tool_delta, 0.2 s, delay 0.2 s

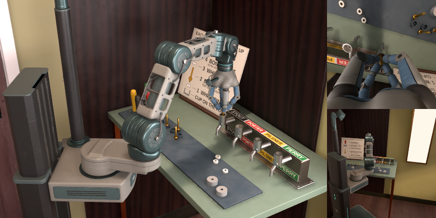R 220 848 1636, 0 100 0, -1 0 100, 17, tips 0 -18 157, 18 0 157, 0 17 157, -17 0 158. Base. Camera 1011, -1 46 89, 100 2 0

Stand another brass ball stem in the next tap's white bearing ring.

R500500497500500500506t500497500i503500500m500503500r496500500 B500500500
